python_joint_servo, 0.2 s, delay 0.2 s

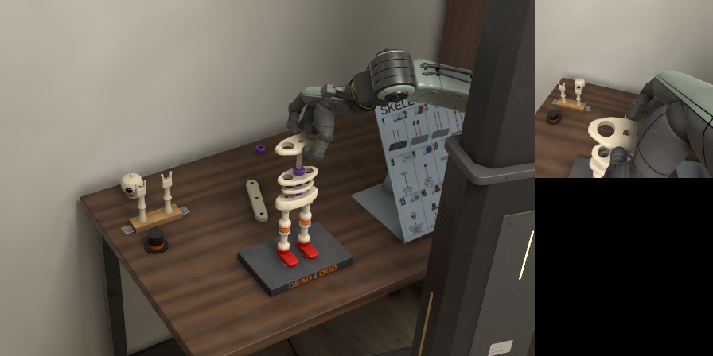R joints -104 -24 138 -41 -97 96, 150 302 282, -2 38 -92, 100 7 1, 27, tips 22 24 129, 22 88 130, 8 53 79, -13 51 70. Torso joints 775. Base. Camera -1129 777 1216, 76 -25 -60, -28 -96 3
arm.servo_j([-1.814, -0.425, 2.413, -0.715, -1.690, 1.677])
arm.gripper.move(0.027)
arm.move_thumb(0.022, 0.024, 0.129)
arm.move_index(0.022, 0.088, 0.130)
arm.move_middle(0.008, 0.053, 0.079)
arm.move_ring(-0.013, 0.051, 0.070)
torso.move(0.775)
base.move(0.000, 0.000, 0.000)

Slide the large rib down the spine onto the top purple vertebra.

arm.servo_j([-1.813, -0.428, 2.400, -0.713, -1.677, 1.687])
arm.gripper.move(0.012)
arm.move_thumb(0.023, 0.027, 0.128)
arm.move_index(0.023, 0.085, 0.130)
arm.move_ring(-0.013, 0.050, 0.071)
